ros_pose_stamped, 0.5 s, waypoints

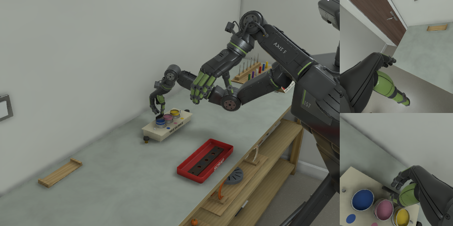R 496 -603 75, -9 16 -98, 56 -81 -18, 14, tips 15 32 124, 24 61 125, 6 61 125, -10 41 66, -21 39 60. L 534 44 450, 0 0 -100, -100 0 0, 96, tips 15 12 123, 21 -106 124, 4 -106 125, -13 -107 122, -28 -104 102. Base. Camera 965 909 885, -29 -84 -46, -95 33 0
right_pose: {position: {x: 0.4955, y: -0.6027, z: 0.0752}, orientation: {x: -0.950, y: -0.298, z: 0.021, w: 0.090}}
right_gripper: {position: 0.0142}
right_thumb: {thumb_x: 0.0150, thumb_y: 0.0319, thumb_z: 0.1243}
right_index: {index_x: 0.0241, index_y: 0.0612, index_z: 0.1250}
right_middle: {middle_x: 0.0060, middle_y: 0.0612, middle_z: 0.1249}
right_ring: {ring_x: -0.0100, ring_y: 0.0405, ring_z: 0.0660}
right_little: {little_x: -0.0212, little_y: 0.0391, little_z: 0.0596}
left_pose: {position: {x: 0.5338, y: 0.0440, z: 0.4505}, orientation: {x: 0.707, y: -0.707, z: -0.001, w: 0.000}}
left_gripper: {position: 0.0960}
left_thumb: {thumb_x: 0.0151, thumb_y: 0.0120, thumb_z: 0.1231}
left_index: {index_x: 0.0211, index_y: -0.1057, index_z: 0.1242}
left_middle: {middle_x: 0.0040, middle_y: -0.1062, middle_z: 0.1253}
left_ring: {ring_x: -0.0125, ring_y: -0.1069, ring_z: 0.1215}
left_little: {little_x: -0.0281, little_y: -0.1044, little_z: 0.1022}
base: {forward: 0.0000, left: 0.0000, turn_left: 0.000}

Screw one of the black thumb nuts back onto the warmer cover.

right_pose: {position: {x: 0.4955, y: -0.6026, z: 0.0979}, orientation: {x: -0.950, y: -0.298, z: 0.021, w: 0.090}}
right_gripper: {position: 0.0141}
right_thumb: {thumb_x: 0.0150, thumb_y: 0.0318, thumb_z: 0.1241}
right_middle: {middle_x: 0.0063, middle_y: 0.0614, middle_z: 0.1245}
right_ring: {ring_x: -0.0100, ring_y: 0.0405, ring_z: 0.0656}
right_little: {little_x: -0.0212, little_y: 0.0393, little_z: 0.0591}
left_pose: {position: {x: 0.5337, y: 0.0441, z: 0.4505}, orientation: {x: 0.707, y: -0.707, z: -0.001, w: 0.000}}
